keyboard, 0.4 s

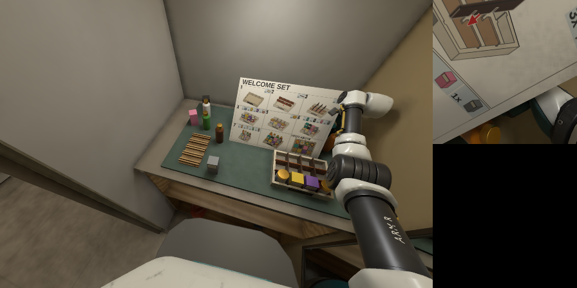R 556 503 508, 20 98 -1, 8 0 100, 56, tips 15 11 125, 24 82 126, 6 82 125, -10 40 66, -22 39 59. Base. Camera 594, -1 78 62, 100 1 0

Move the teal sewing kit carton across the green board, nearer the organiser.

> x10 thumb 0 5 0 index 0 -5 0 middle 0 -5 0
